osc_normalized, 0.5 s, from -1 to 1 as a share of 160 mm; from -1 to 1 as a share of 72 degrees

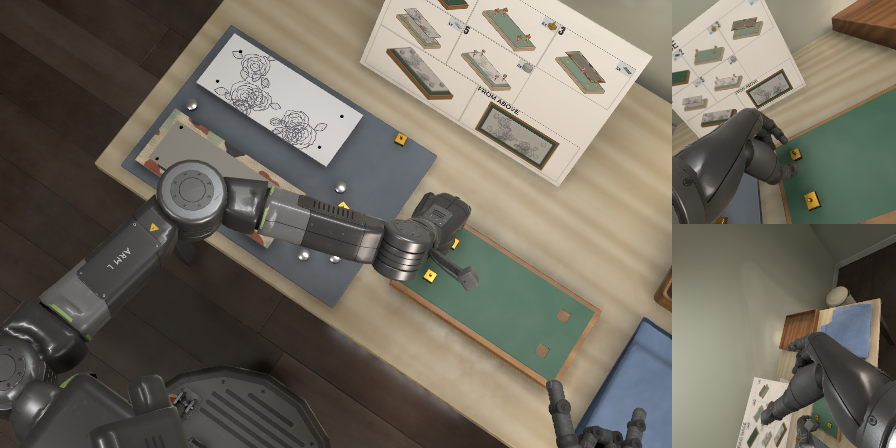R 385 -373 523, 90 42 -15, 32 -85 -42, 72, tips 15 -12 123, 16 105 124, 6 44 75, -10 40 66, -21 39 60. L 585 -132 72, 5 -18 -98, -100 -4 -4, 20, tips 14 -21 125, 15 -68 126, 7 -44 73, -10 -41 64, -22 -40 57. Base. Camera 165 -166 1498, 22 14 -97, 57 -82 1

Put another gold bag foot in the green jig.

[-0.001, 0.004, 0.001, 0.000, 0.000, 0.000, -0.49, 0.000, 0.000, 0.000, 0.000, 0.000, 0.000, 0.000, 0.000, 0.000, 0.000, 0.000, 0.000, 0.000, 0.000, 0.000, -0.106, 0.312, 0.530, 0.000, 0.000, 0.000, 0.68, 0.005, -0.013, -0.001, 0.000, 0.000, 0.000, 0.000, 0.000, 0.009, 0.000, 0.006, 0.003, 0.004, 0.007, 0.015, 0.000, 0.000, 0.000]
